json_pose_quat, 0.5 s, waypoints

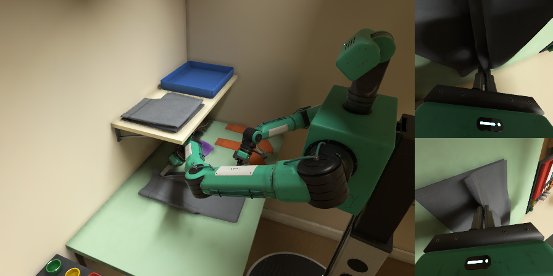R 442 -50 87, 7 63 -77, -13 77 62, 5. L 760 90 54, 48 52 -71, -15 84 52, 5. Base. Camera 63 836 953, 43 -71 -56, -85 -53 2
{"right": {"position": [0.442, -0.050, 0.087], "rotation": [0.053, -0.050, 0.940, 0.334], "gripper": 0.005}, "left": {"position": [0.760, 0.090, 0.054], "rotation": [0.257, 0.000, 0.924, 0.284], "gripper": 0.005}, "base": [0.000, 0.000, 0.000]}

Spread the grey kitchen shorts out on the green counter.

{"right": {"position": [0.449, -0.080, 0.047], "rotation": [0.040, -0.039, 0.900, 0.432]}, "left": {"position": [0.763, 0.079, 0.039], "rotation": [0.238, 0.017, 0.907, 0.346], "gripper": 0.004}}
